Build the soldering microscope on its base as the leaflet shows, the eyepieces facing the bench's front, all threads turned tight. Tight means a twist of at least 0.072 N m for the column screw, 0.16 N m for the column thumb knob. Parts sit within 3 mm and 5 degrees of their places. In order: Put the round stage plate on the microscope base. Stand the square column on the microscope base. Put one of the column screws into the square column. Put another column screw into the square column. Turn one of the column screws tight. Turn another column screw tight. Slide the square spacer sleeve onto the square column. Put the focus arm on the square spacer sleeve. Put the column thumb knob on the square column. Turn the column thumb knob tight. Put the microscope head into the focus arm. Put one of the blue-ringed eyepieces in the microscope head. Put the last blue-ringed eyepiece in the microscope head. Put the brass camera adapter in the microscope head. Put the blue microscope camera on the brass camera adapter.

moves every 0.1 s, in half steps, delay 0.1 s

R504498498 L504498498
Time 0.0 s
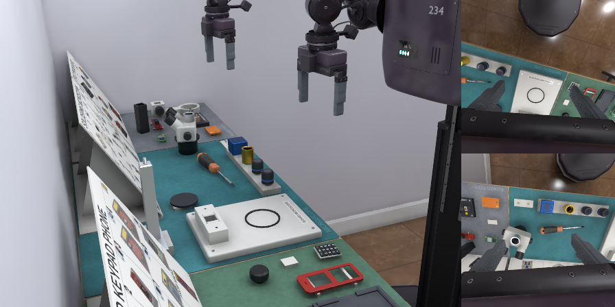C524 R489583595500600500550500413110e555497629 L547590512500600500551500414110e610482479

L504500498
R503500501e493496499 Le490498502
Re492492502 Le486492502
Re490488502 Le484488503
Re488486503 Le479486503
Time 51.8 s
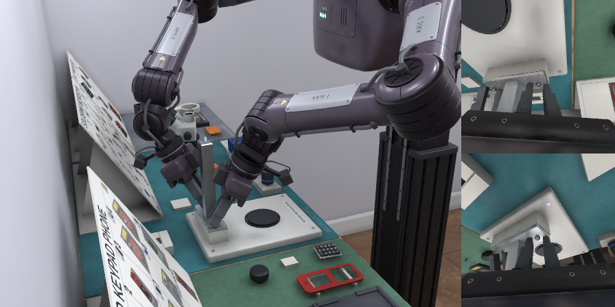C524 R483637491550586495511500599016e481533554 L486636471450587497508501400016e563553409

R502498504501480502500
hold
L502500504
hold
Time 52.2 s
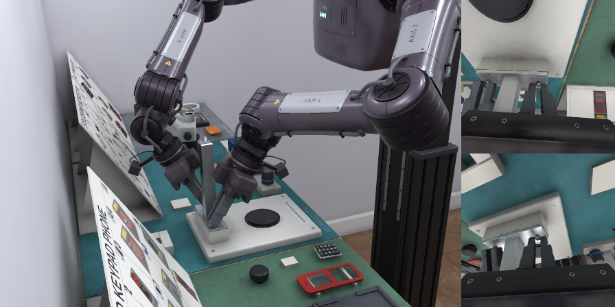C524 R483637492550587503494499600008e485531543 L486636471451586488525501403008e561559413

R504498503500504500500 L502500504500504500500
R504500500500536500500 L503500505499536498500e505466478
R504500498500572500500 L502500508499574498500
R503500496497592499500 L502500510499594498500
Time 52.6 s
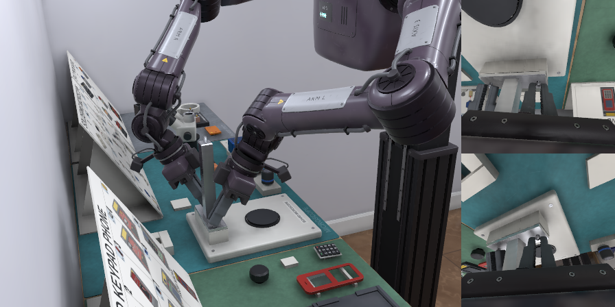C524 R483637491549587494514499599008e483532548 L486637471450586498506501400008e561556411

R501500497497600499500e481544642 L502500510500600500500
R500500496499604498500 L505500511500604500500
R498500496499608498500 L507500510498606501500
R496500497499610498500e521546592 L509502509498610501500e446472512
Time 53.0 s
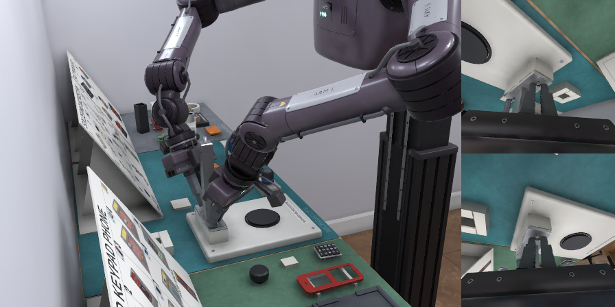C524 R482637490529587461580500561008e478540579 L486637472463587534434501425008e566545405

R496500500498610496500 L510502506498610501500e423472525
R496500500498608496500 L510502506498608501500e407474542
R495500503499606498500 L511502504500608500500e394470561
R495500504499606498500 L511502504500606500500e390466581
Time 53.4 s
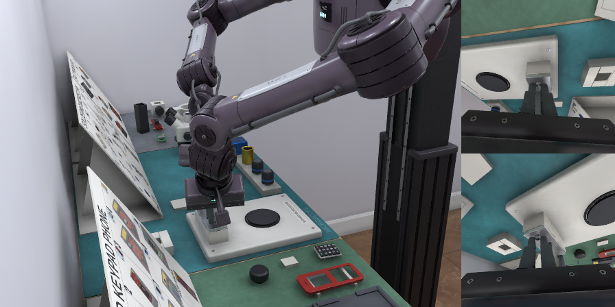C524 R480637490490587452598500480008e483550595 L488637473501586550400501500008e550539410

R495500504499602498500 L512502501499602503500e393466595
R496500506500596500500 L509502500499598503500e404468610
R498500505498590501500 L509502500498590501500e418474617
R500500504498556501500 L506500499498556501500
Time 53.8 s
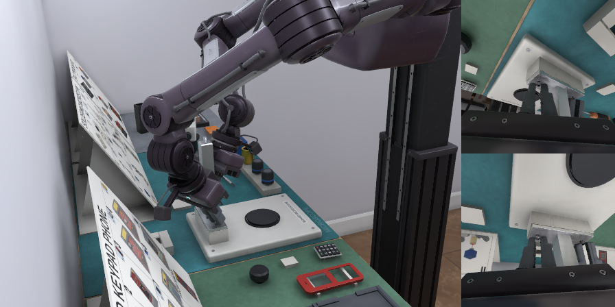C524 R479637490457587476549500413008e491567584 L489637472539586533434500575008e523530435

R502500504498520501500 L504500503498520501500
L504500503
hold
R501500502500498500510 L504500503500500500510
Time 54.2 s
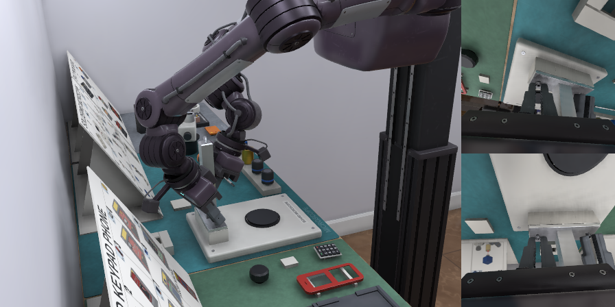C524 R479637491454586479541500409008e493570582 L489637472541586529441501581008e521529439

R501500502500498500508 L504500503500500500508
hold
hold
R503498501
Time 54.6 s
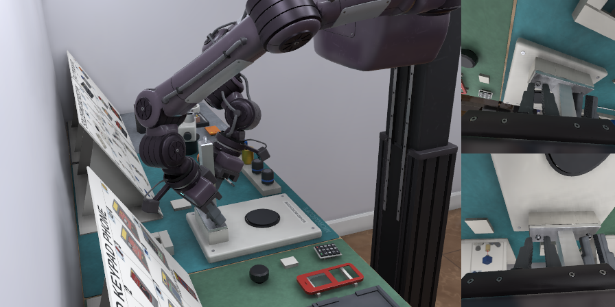C524 R479637491455587479542500409018e493570583 L490637472541586529441501581018e521529439

hold
R504498500500496500500 L503498501500496500500
R504498498502464499500 L502498504500464500500
R505496496502428499500 L500498504500426500500
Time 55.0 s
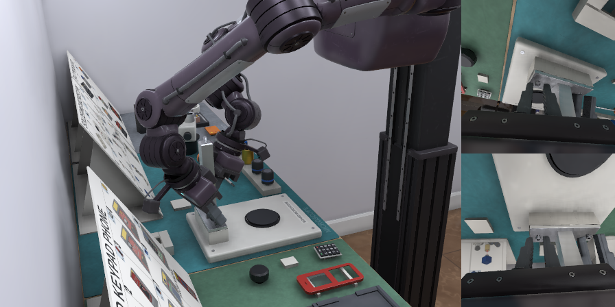C524 R479637491456587477547500412016e493569583 L489637473540586531438501578016e522529439

R506496495500408500500e459420557 L499498503501406502500
R509496496499398498500e470428548 L496498502501400502500
R507496497499394498500e479442530 L494498501500396500500
R509498500497392499500e481454502 L494498501500392500500
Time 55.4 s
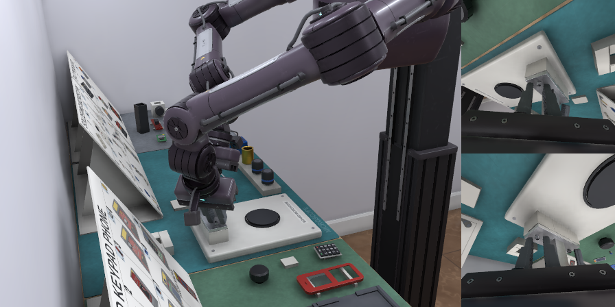C524 R480637490482587455593500463016e485554593 L488637473509587549402500518016e540536417

R508498503497388499500e478458477 L494498501500390500500e595528453
R508498503500388500500 L493498499501390502500
R508498503500390500500 L492498497501390502500
R509498505499390498500 L496500495500392500500e531526496
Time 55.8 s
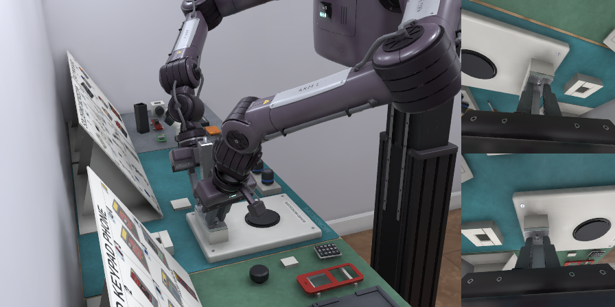C524 R482637490522587456589500545016e480545589 L487637473469587539422500438016e561543406

R505498506500394500500 L497500495500394500500
R504498509500398500500e507452353 L499500494500396500500
R506498508500402500500 L502500495500402500500
R503498507500410500484 L503500496498410501484
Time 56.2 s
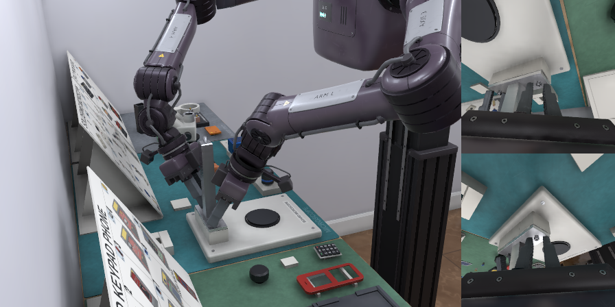C524 R483637491548587486528500596016e479535563 L486637471451587505491501400016e565550407

R503498505500444500500 L502500499498444501500
R501496502500480500500 L501498502498480501500
hold
R504500503498500501500
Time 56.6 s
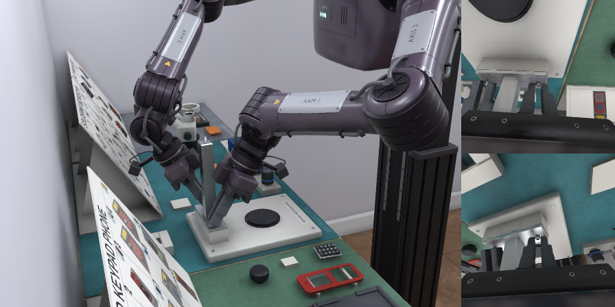C524 R483637492550587504494499600008e485531543 L486637471451586487526501403008e561559413

hold
R504500503500504500500 L502500504500506500500
R504500500500536500500 L501500506500536500500
R504502498500574500500 L502502508499572498500e517444461
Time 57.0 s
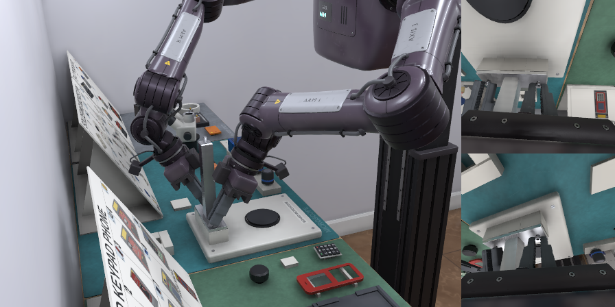C524 R483637491550587501499499600008e485531544 L486637471450586490520500402008e561558413

R503502496497592499500e465536636 L502502510499594498500
R501500497499600498500 L502502510499602498500
R500500496499604498500 L504502509500604500500
R498500496499608498500 L506502508498608501500
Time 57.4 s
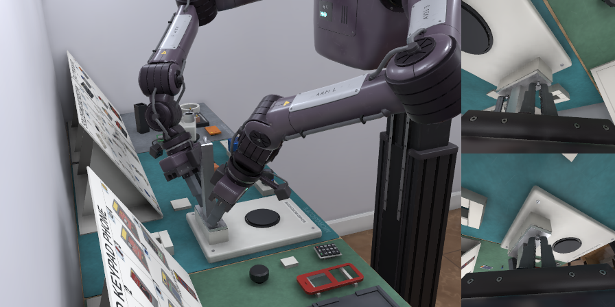C524 R482637490537587468565500576008e478538572 L486637472457587525451501413008e565547405

R496500497499610498500e521544590 L507502510498610501500
R496500500498610496500 L508502507498610501500e420472527
R496500500498610496500 L510502506499610503500
R495500503499608498500 L511502504498608501500
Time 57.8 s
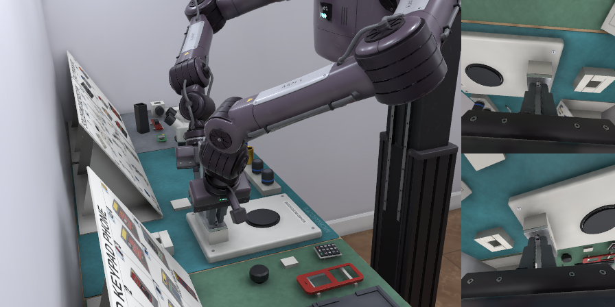C524 R481637490495587451600501491008e483550595 L488637473496586550400501490008e550539410

R495500504499606498500e516544483 L511502504498604501500
R496500506499602498500 L510502502500602500500
R498500505497598499500 L509502500500598500500
R499500507498590501500 L508502498499590503500
